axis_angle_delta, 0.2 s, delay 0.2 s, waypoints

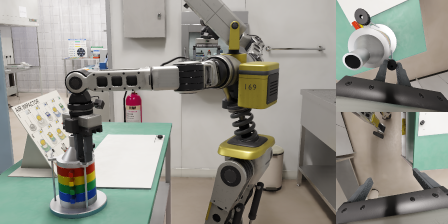R 329 -330 372, 0 0 -100, 79 61 0, 110. L 192 670 177, -1 0 -100, -100 7 0, 25. Base. Camera -503 1298 496, 54 -82 -21, -84 -55 -1

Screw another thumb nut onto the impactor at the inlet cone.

right position: 0.0 0.1 0.0
left position: 0.0 0.1 -0.1; rotation: 0.00 0.00 -1.00 25.3; gripper: 2.2
base: 0.0 0.0 0.0
